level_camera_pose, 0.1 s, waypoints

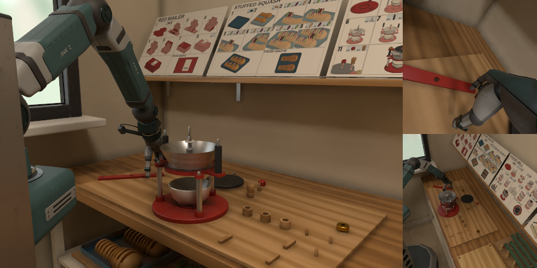R -165 344 1136, -5 99 -15, 31 16 94, 51, tips 15 2 125, 14 92 125, 6 43 75. Base. Camera 382, 0 18 98, 100 0 0
R459586534495599485531516594051t500500500i500500500m500500500 B500500500

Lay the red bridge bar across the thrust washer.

R460586522494598484534518592050t501501500i501498500
